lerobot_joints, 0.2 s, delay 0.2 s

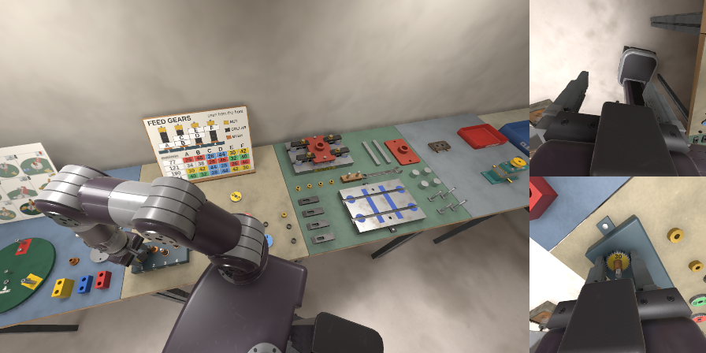R joints -9 40 36 84 0 20 4, 448 -126 48, 0 0 -100, 9 -100 0, 43. L joints 18 17 5 126 0 32 -18, 357 284 236, 0 0 -100, 0 -100 0, 94. Torso joints 820. Base. Head -72 54. Camera -35 -68 826, 18 -55 -81, -95 -30 0
{"right_j1.pos": -9.1, "right_j2.pos": 39.6, "right_j3.pos": 35.7, "right_j4.pos": 84.1, "right_j5.pos": 0.2, "right_j6.pos": 20.5, "right_j7.pos": 3.8, "right_grip.pos": 46, "left_j1.pos": 17.8, "left_j2.pos": 16.7, "left_j3.pos": 4.8, "left_j4.pos": 126.2, "left_j5.pos": 0.0, "left_j6.pos": 32.4, "left_j7.pos": -17.9, "left_grip.pos": 100, "t1.pos": 820.4, "forward.pos": 0.0, "left.pos": 0.0, "turn_left.pos": 0.0, "pan.pos": -72.3, "tilt.pos": 54.4}

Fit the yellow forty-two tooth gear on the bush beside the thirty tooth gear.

{"right_j1.pos": -9.1, "right_j2.pos": 37.7, "right_j3.pos": 35.3, "right_j4.pos": 85.2, "right_j5.pos": 0.2, "right_j6.pos": 21.7, "right_j7.pos": 3.8, "right_grip.pos": 54, "left_j1.pos": 17.9, "left_j2.pos": 16.6, "left_j3.pos": 4.8, "left_j4.pos": 126.3, "left_j5.pos": 0.1, "left_j6.pos": 32.3, "left_j7.pos": -17.9, "left_grip.pos": 100, "t1.pos": 820.5, "forward.pos": 0.1, "left.pos": 0.0, "turn_left.pos": 0.0, "pan.pos": -72.3, "tilt.pos": 54.4}
